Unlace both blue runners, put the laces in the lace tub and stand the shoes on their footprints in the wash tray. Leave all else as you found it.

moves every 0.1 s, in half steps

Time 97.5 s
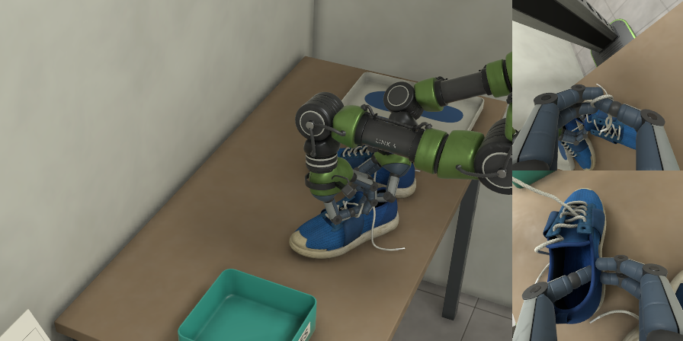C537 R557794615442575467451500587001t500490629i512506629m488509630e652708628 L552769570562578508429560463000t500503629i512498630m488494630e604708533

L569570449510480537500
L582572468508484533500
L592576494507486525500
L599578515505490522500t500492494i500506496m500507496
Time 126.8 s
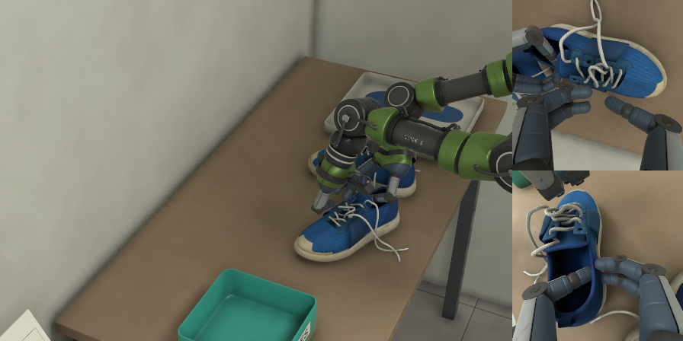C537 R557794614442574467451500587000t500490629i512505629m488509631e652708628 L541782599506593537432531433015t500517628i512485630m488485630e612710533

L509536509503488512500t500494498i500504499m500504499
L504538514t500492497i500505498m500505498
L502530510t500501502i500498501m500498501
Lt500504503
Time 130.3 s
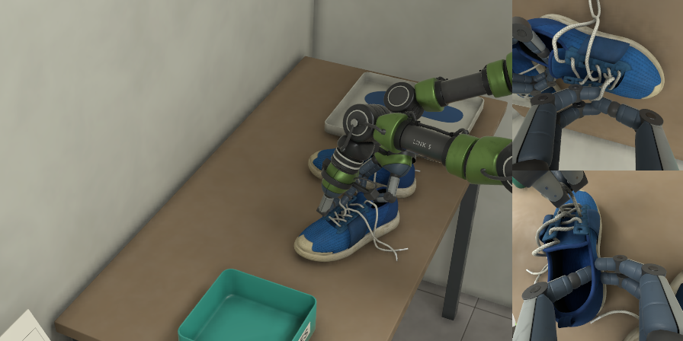C537 R557794614442574467451500587000t500490629i512505629m488509631e652708628 L540784598499592538434529430000t500501627i512495630m488499629e614710531

L504472450
L504478454
L503488468
hold
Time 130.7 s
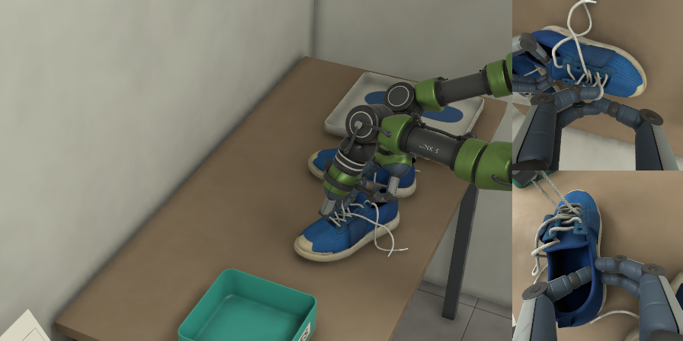C537 R557794614442574467451500587000t500490629i512505629m488509631e652708628 L540780591499592539435529430000t500501627i512495630m488499629e618711527

hold
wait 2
L502498499t500490491i500510493m500508494
L503500501t500504498i500498498m500495499
L504502505t500518502i500489500m500486501
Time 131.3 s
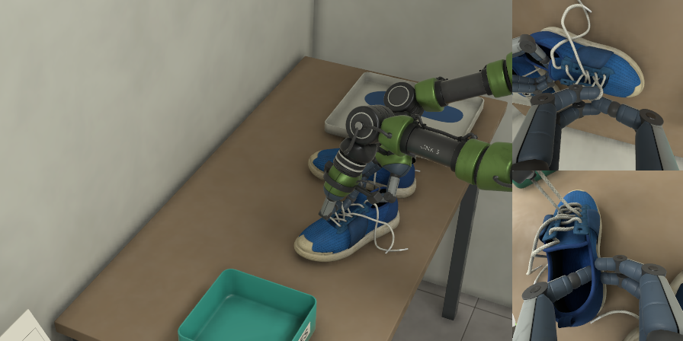C537 R557794614442574467451500587000t500490629i512505629m488509631e652708628 L540780590499592539435529430000t500502627i512495630m488498629e618711527

L505500506t500523503i500482501m500481502
L508488507t500522503i500479501m500484502
L511474504t500513501i500482500m500486501
L507466506499506494500t500505500i500493500
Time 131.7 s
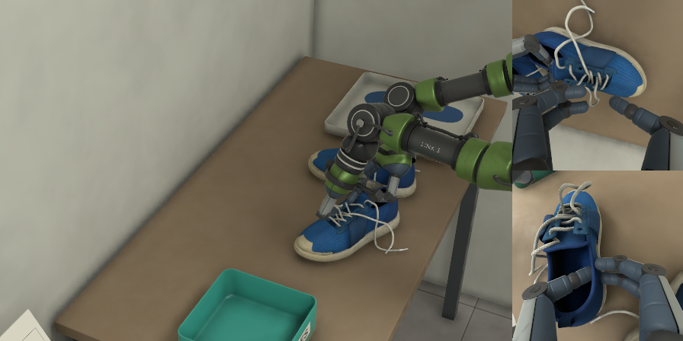C537 R557794614442574467451500587000t500490629i512505629m488509631e652708628 L541778591499592538435529430031t500525630i512475631m488480630e619711527

L501468506497512488500i500499500
L490480516495520480500i500503500
L483494525495526474500
L477502532493530470500
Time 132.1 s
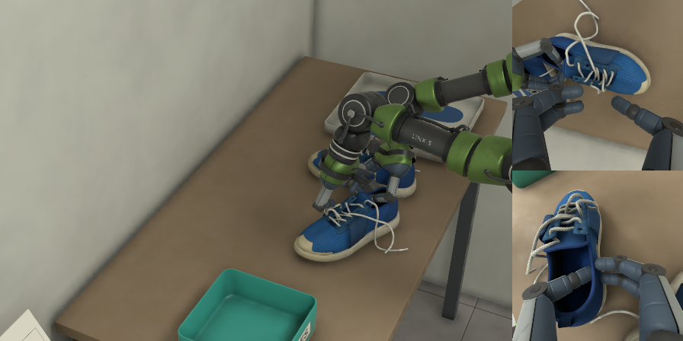C537 R557794614442574467451500587000t500490629i512505629m488509631e651708628 L541775593511593536431533435035t500526630i512474631m488475631e614710531

L477508532492532468500
L475508533492534468500
L479508531493532470500
L485506524495524478500
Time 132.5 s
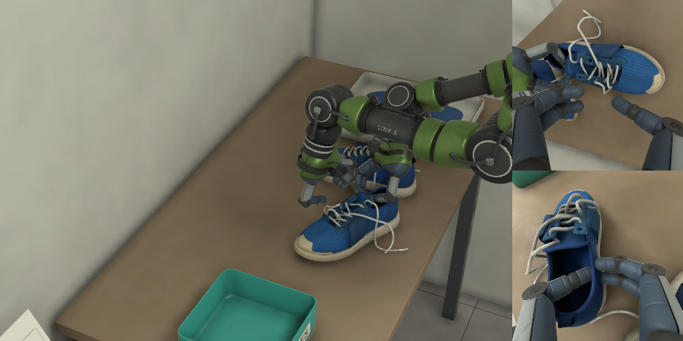C537 R557794614442574467451500587000t500490629i512505629m488509631e652708628 L537776598533590528427543447035t500526630i512475630m488475631e600706540

hold
hold
hold
L500498500
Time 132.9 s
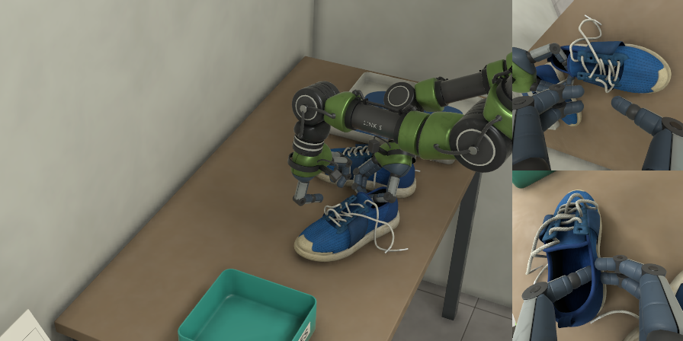C537 R557794614442574467451500587000t500490629i512505629m488509631e652708627 L537777600539589525427546450035t500526630i512475630m488475631e596704544

hold
hold
L504504498494484501500t500496500i500504500m500504500
L508508499487470501500t500495500i500505500m500505500
L511512500480460500500t500495500i500505500m500505500
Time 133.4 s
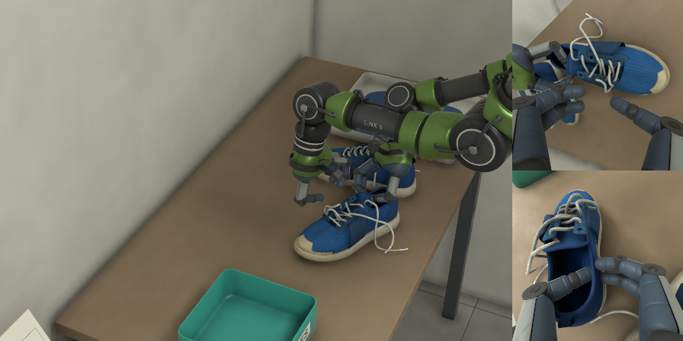C537 R557794614442574467451500587001t500490629i512505629m488509631e652708628 L537777600538589525428546447032t500525630i512476630m488476631e596704544

L511514500478456501500t500495500i500505500m500505500
L511514500478454499500t500495500i500505500m500505500
L512514497478452499500t500499500i500501500m500501500
L512514497476452500500t500495498i500503499m500504499
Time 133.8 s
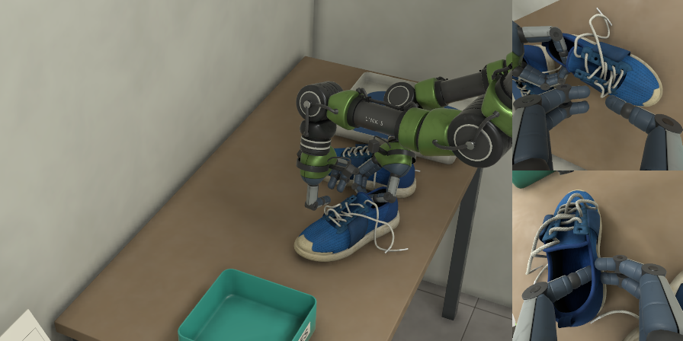C537 R557794614442574467451500587000t500490629i512505629m488509631e652708628 L538780599531592523447537424019t500519630i512482630m488482631e595704546

L513514499476452500500t500498500i500502500m500502500
L511514500476454500500t500495498i500504499m500504499
L511514500478456499500t500491495i500507497m500507497
L512520501482462499500t500501501i500500501m500500501
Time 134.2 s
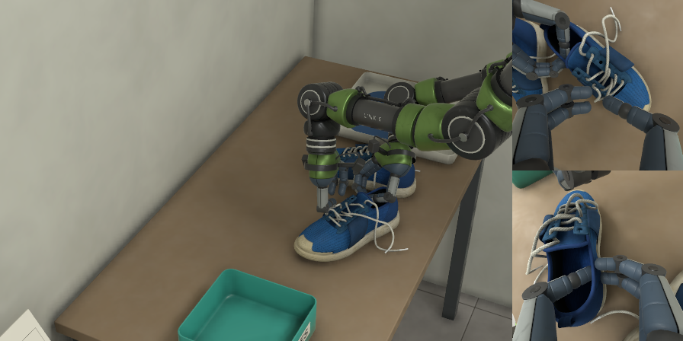C537 R557794614442574467451500587001t500490629i512505629m488509631e652708628 L540782599526595518469526409011t500514627i512486629m488486630e593702550

L512526501487472499500t500503502i500499501
L512536503491482500500m500497502
L511538506
L509530505
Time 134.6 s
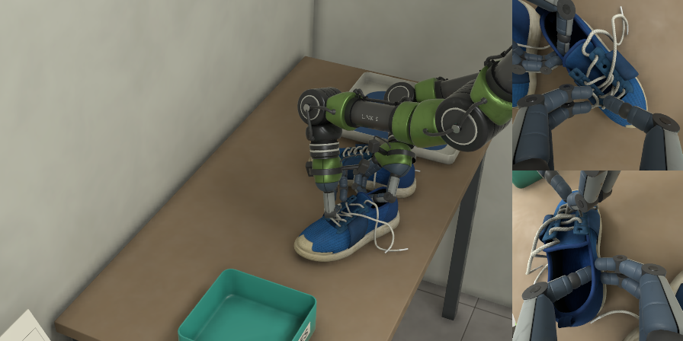C537 R557794614442574467451500587000t500490629i512505629m488509631e652708628 L541787600524596516481521404014t500516629i512485630m488485631e591700553

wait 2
Li500499501
L502502499
hold
Lt500495500i500504501m500505500
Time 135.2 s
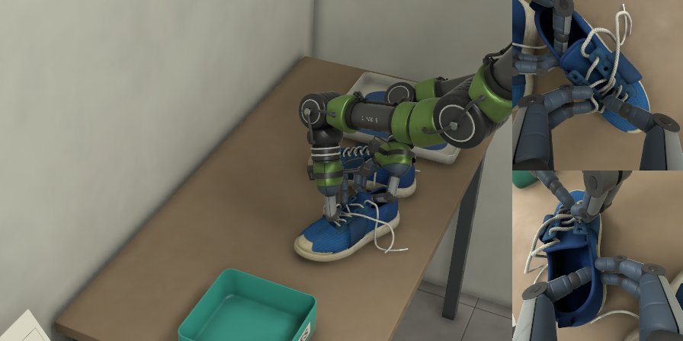C537 R557794614442574467451500587001t500490629i512505629m488510631e652708628 L542789600524596516481520404014t500516629i512485630m488485631e591700554

hold
Lm500505500
Lt500499500i500500501m500505500
Lm500505500
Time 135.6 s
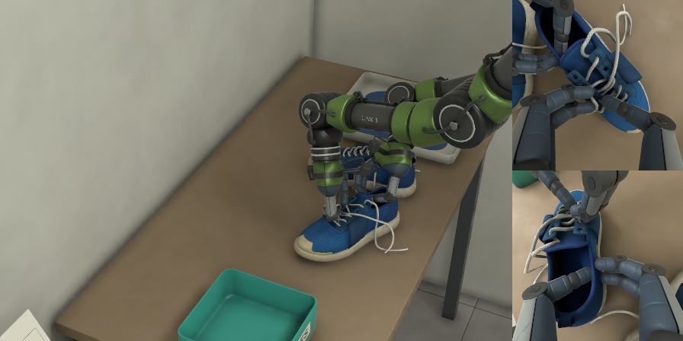C537 R557794614442574467451500587001t500490629i512505629m488510631e652708628 L542789600524596516481520404009t500514630i512487631m488490631e591700554

Lt500500499m500505500
Lm500505500
Lm500505500
Lm500505500
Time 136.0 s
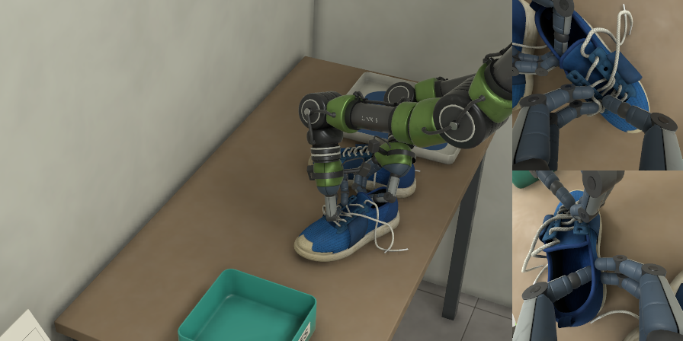C537 R557794614442574467451500587001t500490629i512505629m488509631e652708628 L542789600524596516481520404006t500515630i512487631m488496631e591700554

Lt500496498i500503499m500502498
Lt500489494i500508496m500506495
Lt500483489i500513494m500510492
Lt500485489i500513493m500511492
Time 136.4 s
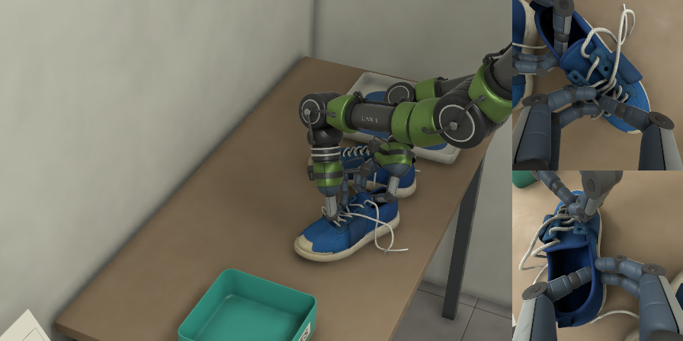C537 R557794614442574467451500587000t500490629i512505629m488509631e652708628 L542789600524596516481520404000t500508626i512492628m488499629e591700554

Lt500488492i500509496
Lm500511494
Li500504499
Lt500489494
Lt500489493m500512494
L500496500i500504498
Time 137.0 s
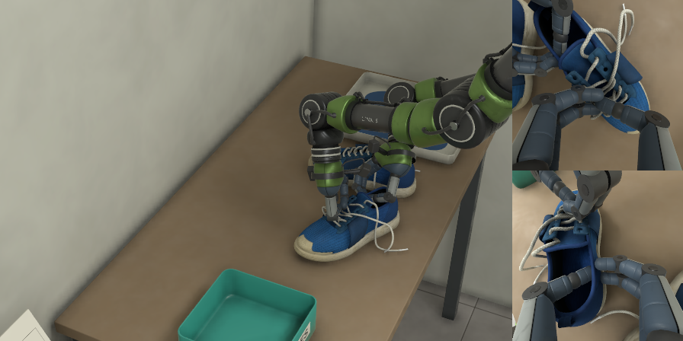C537 R557794614442574467451500587001t500490629i512505629m488509631e652708628 L542789600524596516481520404000t500506626i512498626m488498629e591700554

L499492498t500489492i500505498m500513493
L497486497
L493478494
L490468492t500488492m500513493
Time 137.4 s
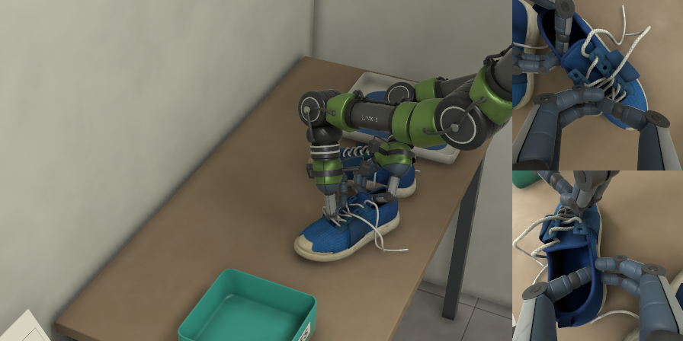C537 R557794614442574467451500587001t500490629i512505629m488509631e652708628 L541787600524596516481520404000t500506626i512499627m488499629e591700553

L488458488
L485448482
L484440474i500505497m500514492
L483432466501502502500
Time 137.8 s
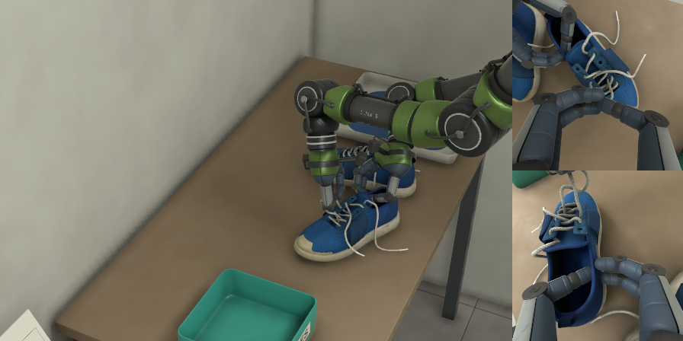C537 R557794614442574467451500587001t500490629i512505629m488510631e652708628 L539780597524596516481520404000t500505626i512499627m488499630e592701550

L482426455503502503500
L487436456
L491458469
hold
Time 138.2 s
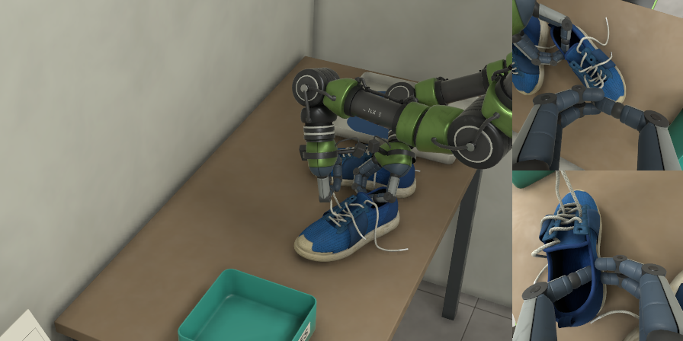C537 R557794614442574467451500587001t500490629i512505629m488510631e652708628 L537770591523596517480522405000t500505626i512499627m488499630e595704545

hold
hold
L502498499
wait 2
L501502502m500513492
Lt500495496i500498500m500504496
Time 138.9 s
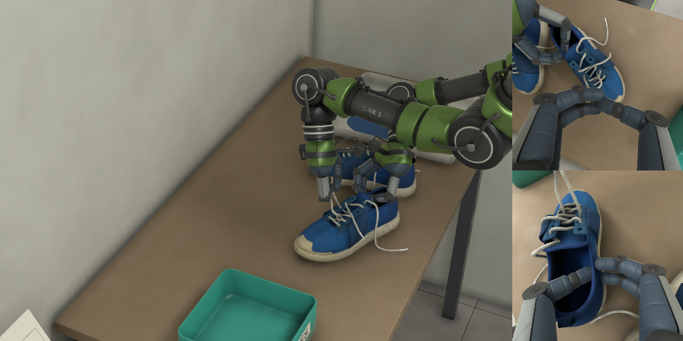C537 R557794614442574467451500587001t500490629i512505629m488510631e652708628 L537769590523596517480522404000t500505626i512499627m488499630e595704545

L502504505t500510502i500488503m500489500
L503502507t500515502i500482503m500477501
L502488510t500522504i500479503m500477501
L499474513501502502500t500518503m500480501
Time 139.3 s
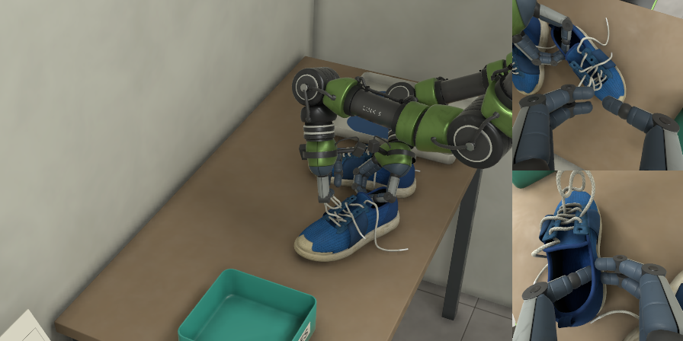C537 R557794614442574467451500587001t500490629i512505629m488510631e652708628 L537770591523596517480522404011t500515628i512487629m488487630e595704545

L498468514504510500500t500509501m500491500
L495476513509518500500m500497500
L497494512513530499500t500499500
L498510514517538499500m500501500
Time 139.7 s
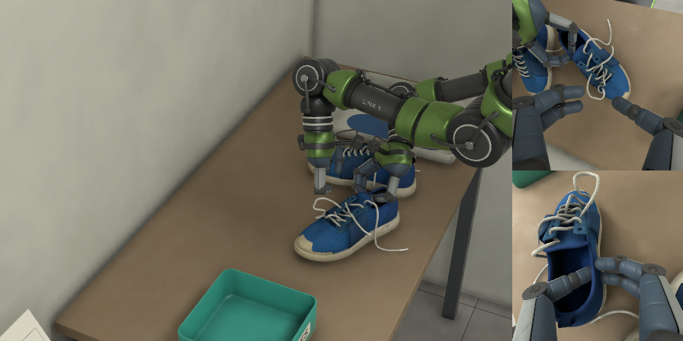C537 R557794614442574467451500587001t500490629i512505629m488510631e652708628 L536766593523595518474524406035t500527629i512476630m488474631e595704546

L500522515519542498500
L500528515522544499500
L500530515522544499500
L500530515522546499500
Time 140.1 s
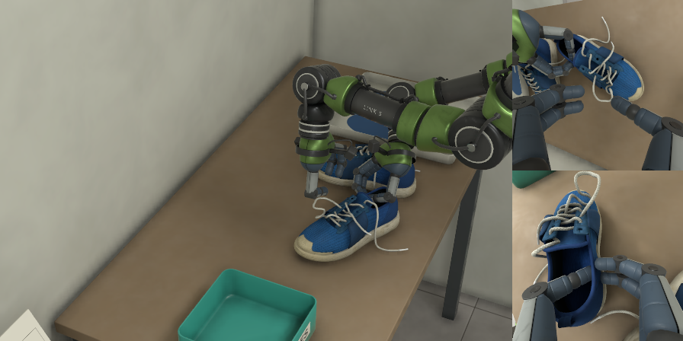C537 R557794614442574467451500587001t500490629i512505629m488510631e652708628 L536769596529593522454534418034t500526629i512475630m488475631e596704545

L500530515522546499500
L501530517522546499500
L501530517520544500500
L502528514520542500500
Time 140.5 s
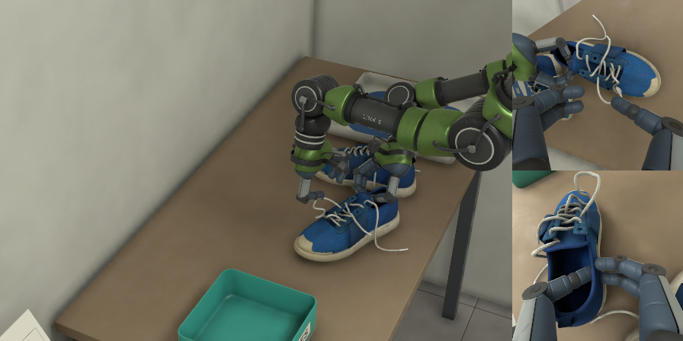C537 R557794614442574467451500587001t500490629i512505629m488510631e652708628 L536774599537590524434544439034t500526629i512475630m488475631e595704544

L500518511515530500500
hold
hold
hold
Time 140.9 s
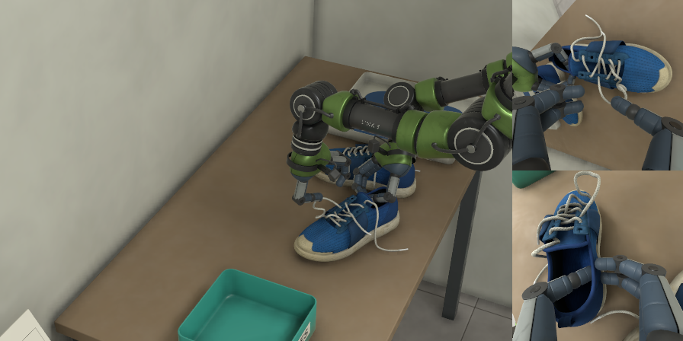C537 R557794614442574467451500587001t500490629i512505629m488510631e652708628 L536777600540588525427548451034t500526629i512475630m488475631e595704544

hold
L504510500505488502500t500496500i500504500m500504500
L507520501511476504500t500495500i500505500m500505500
L510528502516466506500t500495500m500505500
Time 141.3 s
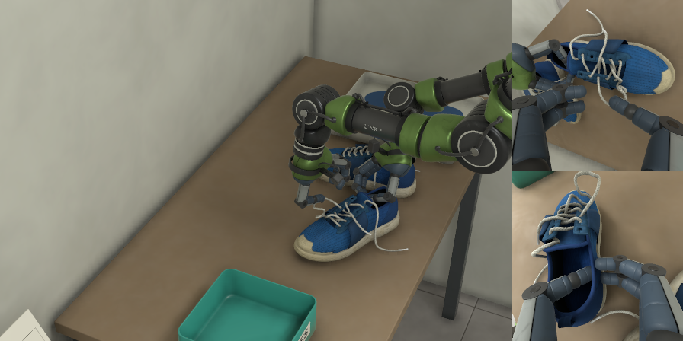C537 R557794614442574467451500587001t500490629i512505629m488510631e652708628 L537778600537587531430548448027t500522629i512479630m488478631e596705543

L511528504516462506500t500495500i500505500m500505500
L511530506516462506500t500495500i500505500m500505500
L510530507516464506500t500499500i500500501m500501500
L511530510513472505500t500495498i500503499m500504499
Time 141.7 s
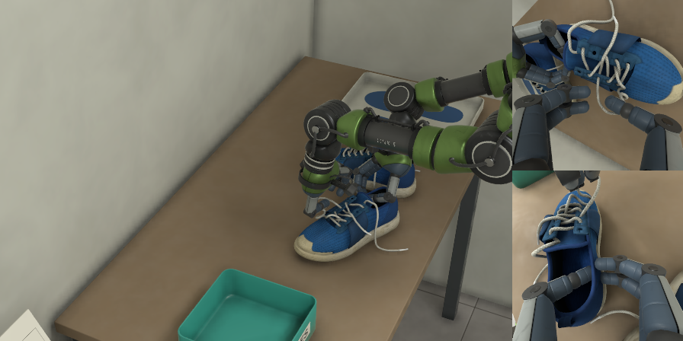C537 R557794614442574467451500587001t500490629i512505629m488510631e652708628 L538783602527585545440551439019t500518629i512482631m488482631e601707539

L510532513508482503500t500499500i500502500m500502500
L512534517t500495498i500504499m500504499
L510532517t500492496i500507497m500506497
L507524515t500501501i500500501m500500501
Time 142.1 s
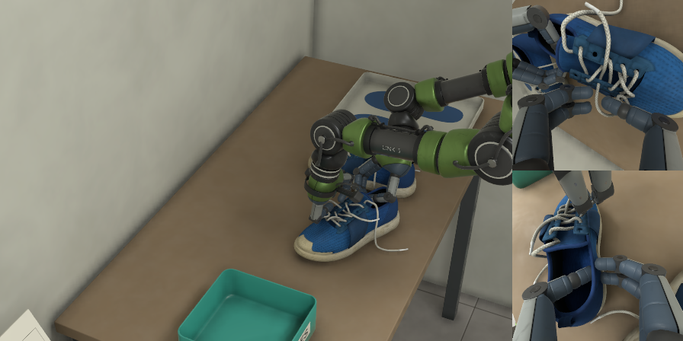C537 R557794614442574467451500587001t500490629i512505629m488510631e652708628 L540788604523584548443552437008t500512626i512487629m488487629e603707538

Li500499501m500499501
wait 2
L502500499
hold
Lt500496500i500505500m500505500
hold
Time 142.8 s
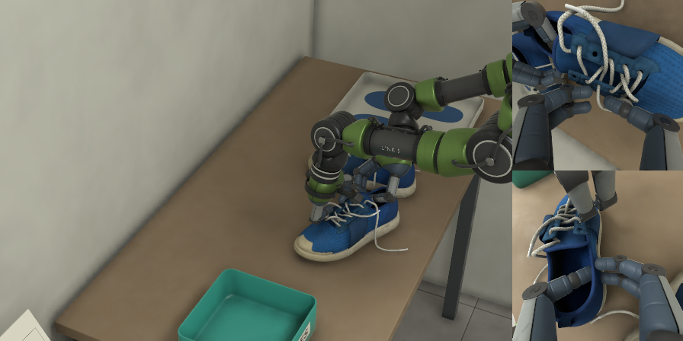C537 R557794614442574467451500587001t500490629i512505629m488510631e652708628 L540789605523584548443552437014t500516629i512485631m488485630e602707539

Lt500496500
Lt500496500i500505500m500505500
Lt500496500i500500501m500505500
Lt500496500m500505500
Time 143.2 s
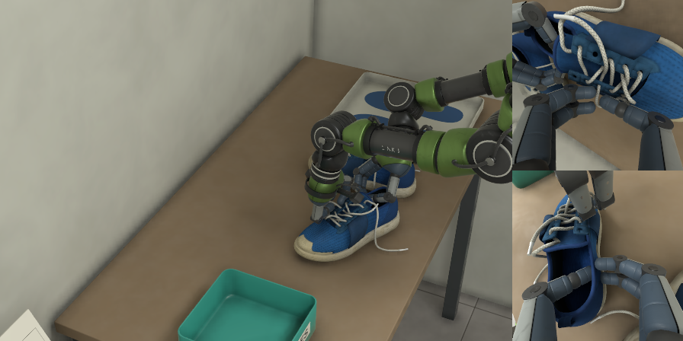C537 R557794614442574467451500587001t500490629i512505629m488510631e652708628 L540789605523584548443552437003t500510629i512490631m488492631e602707539

Lt500496500i500499500m500505500
Lt500496500m500505500
Lt500496500m500505500
Lt500495500m500505500
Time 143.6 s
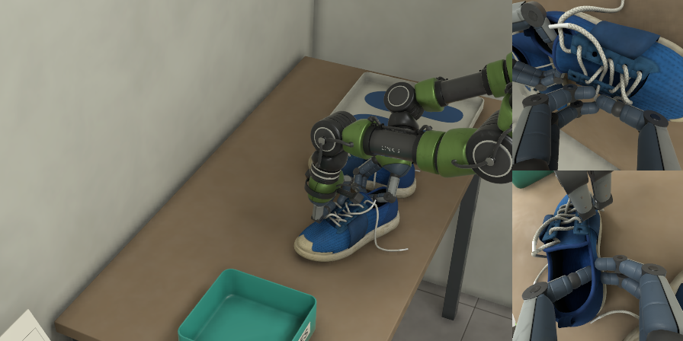C537 R557794614442574467451500587001t500490629i512505629m488510631e652708628 L540789605524584548443552437000t500507629i512489630m488496631e602707539

Lt500495500
Lt500497498i500502500m500503498
Lt500494495i500505498m500506496
Li500506498
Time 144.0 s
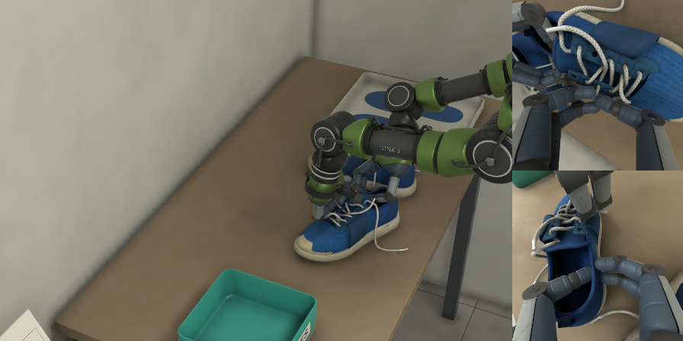C537 R557794614442574467451500587001t500490629i512505629m488510631e652708628 L540789605524584548443552437000t500504629i512490630m488497632e602707539

Lt500494496m500506496
Lt500497498i500503499m500505497
Lt500496498i500503499
hold
Lt500495497m500506497
Li500504499
L502498499t500494496i500504498m500507496
L499494498i500505498
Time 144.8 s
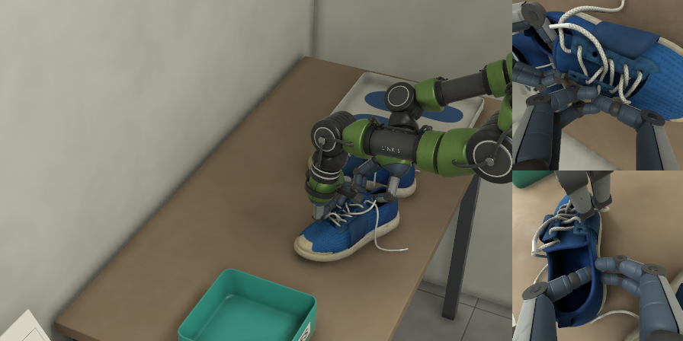C537 R557794614442574467451500587001t500490629i512505629m488510631e652708628 L540789605524584548443552437000t500503629i512492630m488498631e602707539

L498488496t500493496m500507496
L493478494
L490470493
L489460490t500493495
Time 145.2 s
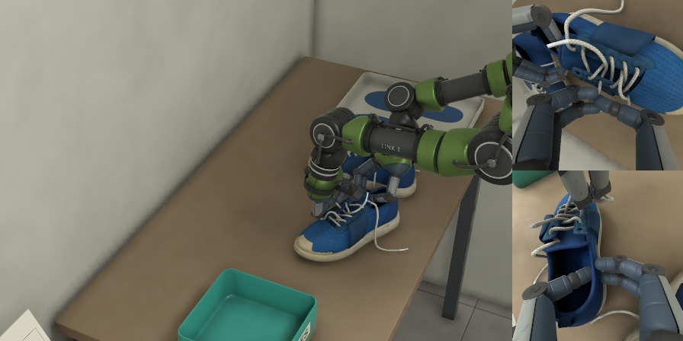C537 R557794614442574467451500587001t500490629i512505629m488510631e652708628 L539786604523584548443552437000t500503629i512492630m488498631e603707538

L487452486i500505497
L485442482
L487434475
L488426468
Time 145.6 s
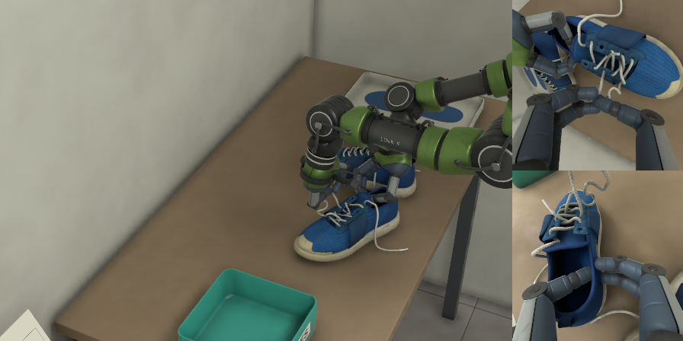C537 R557794614442574467451500587001t500490629i512505629m488510631e652708628 L537778602523584548443552437000t500503629i512492630m488498631e604708537

L489422457
L490418449
L495418441500500500500t500492494i500506497m500509495
L500420432t500490493i500507496m500510494
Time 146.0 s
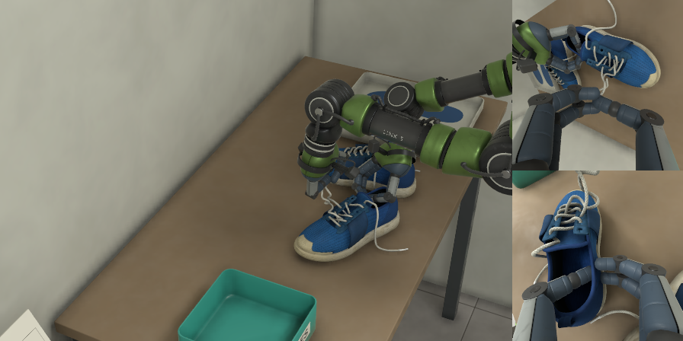C537 R557794614442574467451500587001t500490629i512505629m488510631e652708628 L535764593523584549443552437000t500502628i512494629m488498631e606709533

L508426424t500490492i500507496m500511493
L512432420t500488491i500507495m500512492
L514448430i500508495m500512492
L510468454t500501501i500498501m500499499
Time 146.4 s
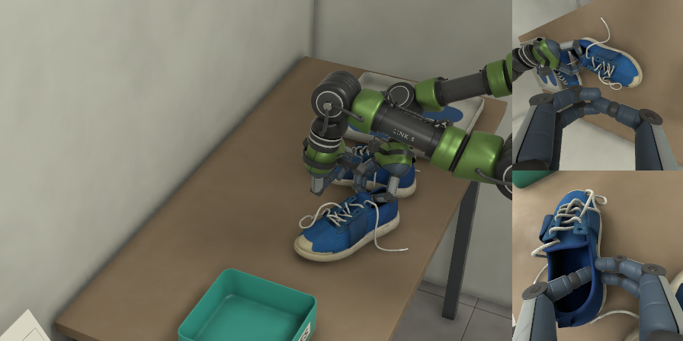C537 R557794614442574467451500587001t500490628i512505629m488510631e652708628 L537754581523584549443552437000t500500627i512495628m488500630e611710529

Lt500503502m500498500
Lm500499499
Lt500499498i500502499m500502497
Lt500499498i500501499m500502498
Lt500502500i500500501m500499499
Li500499501m500499500
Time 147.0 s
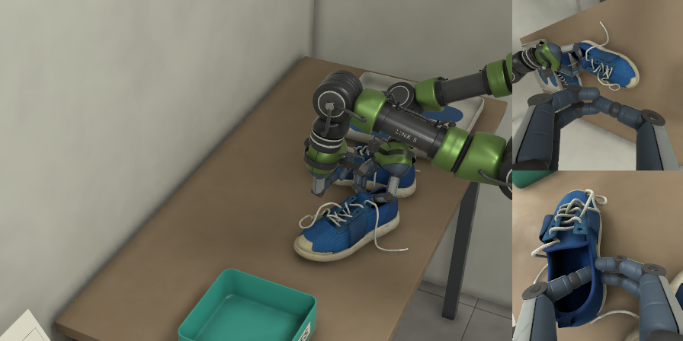C537 R557794614442574467451500587001t500490629i512505629m488510631e652708628 L537753579523584549443552437000t500503627i512493630m488497630e612710528

Lt500503501m500498500
Lt500507502i500495501m500493501
L501502502t500517502i500487501m500486501
L502504505t500522502i500483501m500482501
L505502506i500486500m500482500
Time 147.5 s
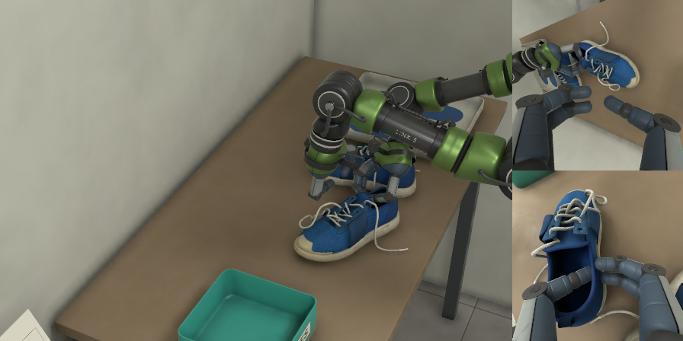C537 R557794614442574467451500587001t500490628i512505629m488510631e652708628 L537753579523584548443552437021t500520629i512481631m488483631e612710528

L506488504i500491500m500488500
L505476502
L501480508497506499500
L497500519495512498500
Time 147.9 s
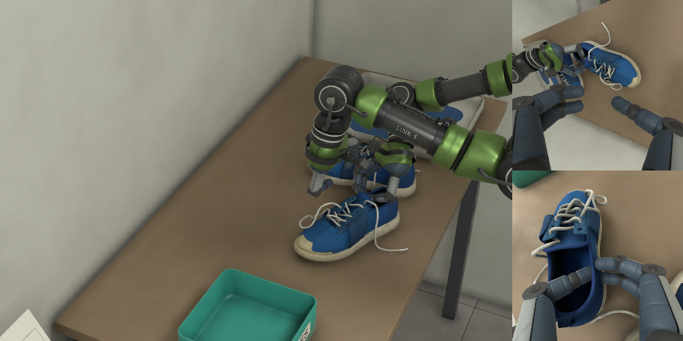C537 R557794614442574467451500587001t500490628i512505629m488510631e652708628 L537751580524585548442552437035t500527629i512475631m488474631e611710529

L496536539492520497500m500501500
L495568557489526496500
L497590571487532495500
L498600578485534496500
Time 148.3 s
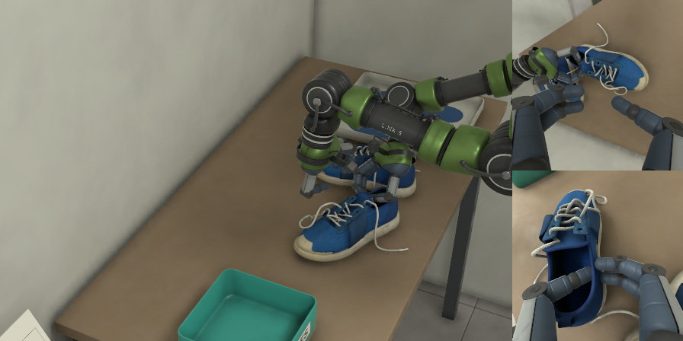C537 R557794614442574467451500587001t500490628i512505629m488510631e652708628 L537761589533586538435550443035t500527629i512475631m488475631e605709533

L499604580485536496500
L499600575486534498500
L500572553490524498500
hold
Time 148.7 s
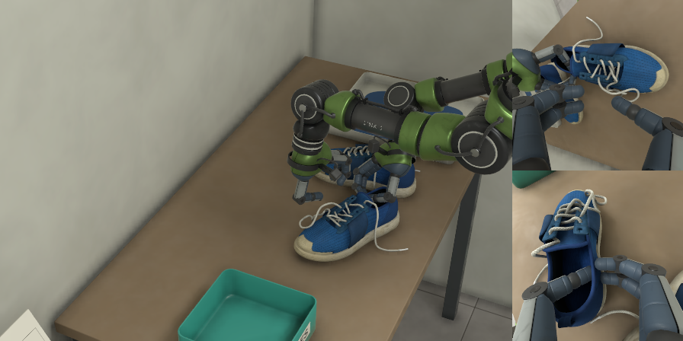C537 R557794614442574467451500587001t500490629i512505629m488509631e652708628 L536776599540588526427548451035t500527629i512475631m488475631e596705543

L502514510
hold
hold
hold
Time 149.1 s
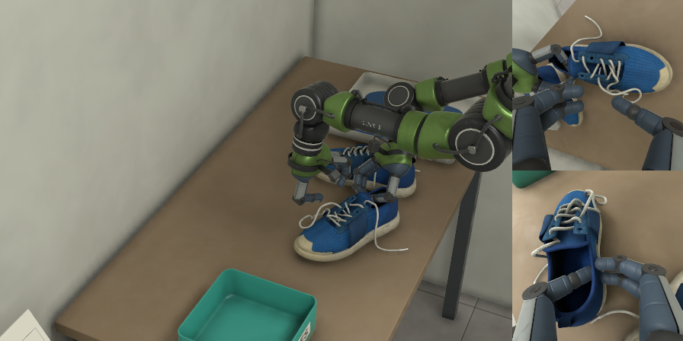C537 R557794614442574467451500587001t500490628i512505629m488510631e652708628 L537777600540588525426547452035t500527629i512475631m488475631e595704544

L501504502492486501500t500492500i500505500m500505500
L502510504486470502500t500490500
L504514505479458503500t500495500i500505500m500505500
L505516506477454502500t500495500i500505500m500505500
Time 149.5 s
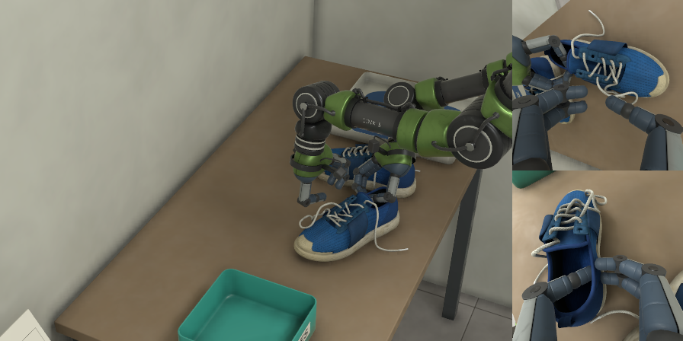C537 R557794614442574467451500587001t500490629i512505629m488510631e652708628 L537778601536590524435543438022t500519629i512480631m488480631e595704545

L505514506477454502500i500505500m500505500
L502514505477452502500t500498499i500501499m500501499
L504514505477452502500t500493496i500505498m500505497
L504516505477452502500t500498499i500501499m500502499
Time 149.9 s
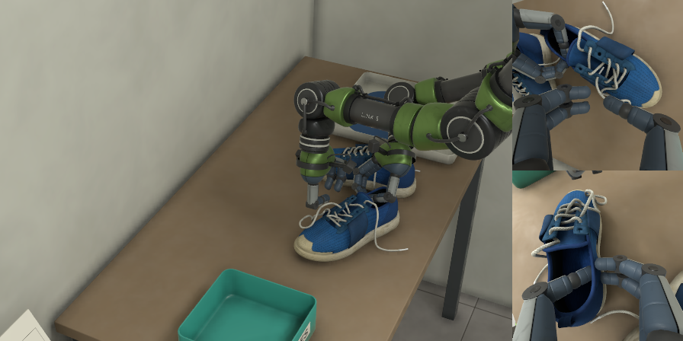C537 R557794614442574467451500587001t500490629i512505629m488510631e652708628 L537781601529593521453533418013t500514628i512484629m488484629e593702549

L504516505477454502500t500495498i500504499m500505499
L505518506477456504500t500503502i500500501m500500501
L505522506481462502500t500503502m500499501
L507528506486470502500
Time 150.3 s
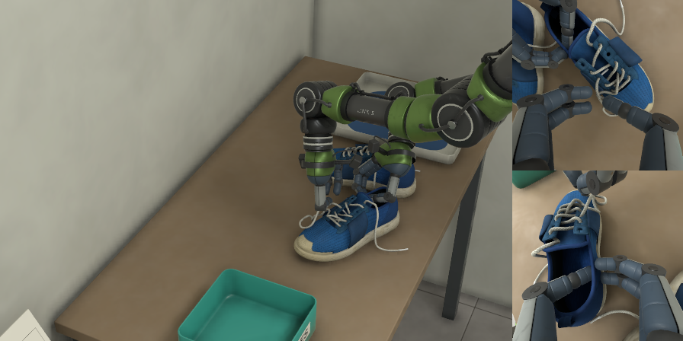C537 R557794614442574467451500587001t500490629i512505629m488510631e652708628 L538784602524596517472523407012t500515628i512485630m488486630e590699554

L510534507
L511538506496492500500
L509530505
hold
